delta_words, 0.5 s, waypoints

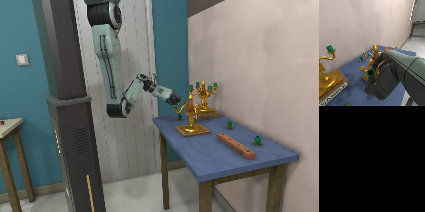R 88 302 1268, 55 74 40, 62 -3 -78, 12, tips 23 34 129, 26 76 131, 8 54 75, -13 52 67. Base. Camera 470, -1 25 97, 100 5 0

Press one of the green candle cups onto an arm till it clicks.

R right 31 up 31 near 15 cw 4 close 12t502520490i501477486m500499500r500499500 B500500500
